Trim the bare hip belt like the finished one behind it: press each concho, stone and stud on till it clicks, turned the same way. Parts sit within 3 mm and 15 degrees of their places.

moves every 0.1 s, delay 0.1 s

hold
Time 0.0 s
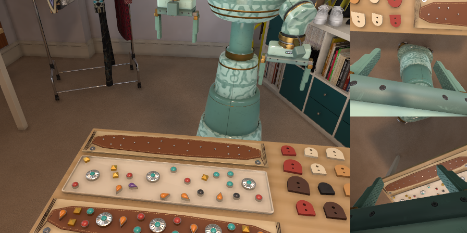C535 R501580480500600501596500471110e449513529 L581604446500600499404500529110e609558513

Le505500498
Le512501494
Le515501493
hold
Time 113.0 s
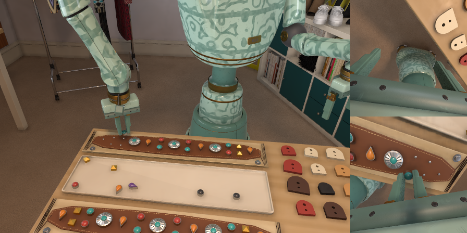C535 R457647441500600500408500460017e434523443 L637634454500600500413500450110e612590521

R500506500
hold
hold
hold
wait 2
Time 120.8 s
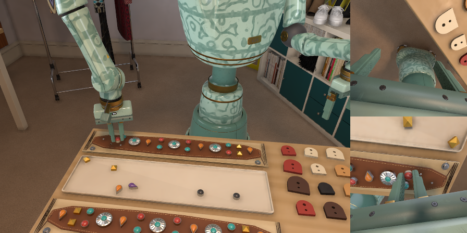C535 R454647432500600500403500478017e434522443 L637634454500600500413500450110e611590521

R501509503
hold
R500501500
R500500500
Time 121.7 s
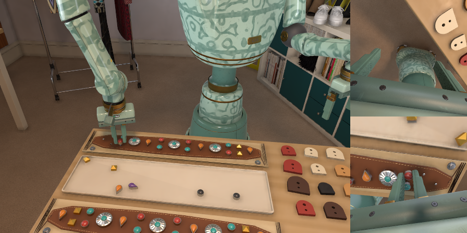C535 R455650433500600500403500477017e435526442 L637634453500600500413500450110e611590521

R500510500
R500508501
R501510501
hold
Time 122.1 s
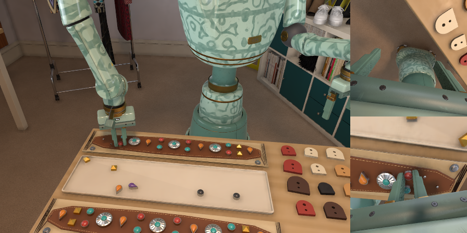C535 R455653433500600499403500477017e436528442 L637634454500600500413500450110e612590521

hold
R500505501
R500500500
R500499500
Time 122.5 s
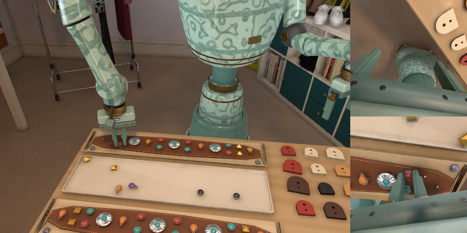C535 R455653433500600499403500477018e436528442 L637635454500600500413500450110e612590521

hold
hold
R500499500500500500510
hold
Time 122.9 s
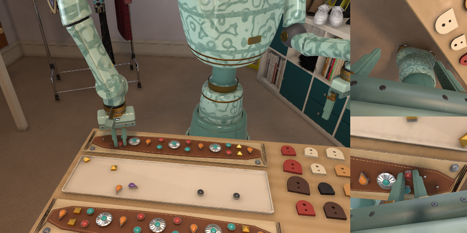C535 R455653433500600500403500477018e436528442 L637634454500600500413500450110e611590521

hold
R500500501
R500496501
R500488501
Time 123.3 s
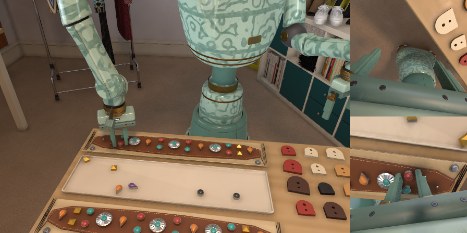C535 R455653433500600500403500477028e436528442 L637634453500600500413500450110e611590521

R500485496500502500500
R500487489500503500496
R500491478500505500500
R499495465500507500500
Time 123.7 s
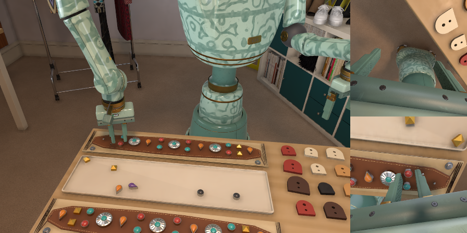C535 R455648431500600500402500479024e435524443 L637634454500600500413500450110e611590521

R498499458500509500500
R499501457500510500500
R499504465500508500500
R499509477500505500500
